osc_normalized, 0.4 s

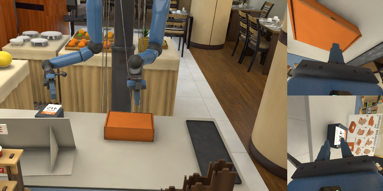R 303 -433 890, 81 24 -53, 51 14 85, 34. L 506 39 943, 31 5 -95, -17 99 0, 0. Base. Camera 1836 -146 1643, -89 15 -44, 13 99 6

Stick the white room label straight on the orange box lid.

[0.037, 0.024, -0.127, 0.108, -0.500, -0.177, 0.28, 0.000, 0.000, 0.000, 0.000, 0.000, 0.000, 1.00, 0.000, 0.000, 0.000]
